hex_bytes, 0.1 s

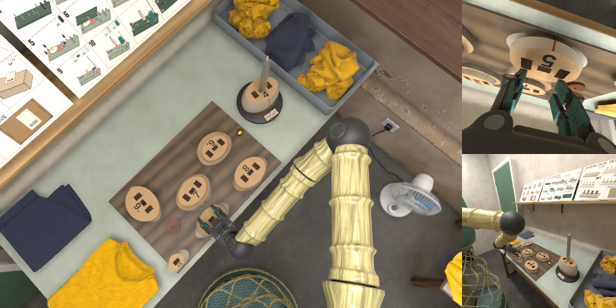R -86 1363 120, -48 74 48, -70 1 -72, 55. Base. Camera 1452, -1 97 26, 100 1 0

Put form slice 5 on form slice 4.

83880083A800800800826800800800
